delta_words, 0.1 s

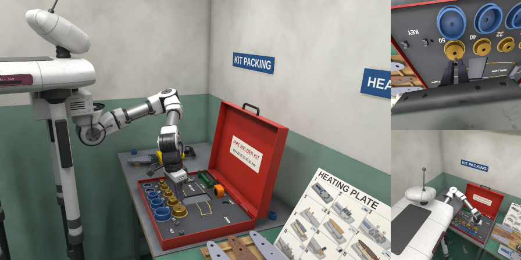R -53 579 1001, 16 98 8, -48 0 88, 10. Base. Camera 676, 0 30 95, 100 -1 0

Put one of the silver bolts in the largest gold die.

R right 1 down 11 close 10 B500500500
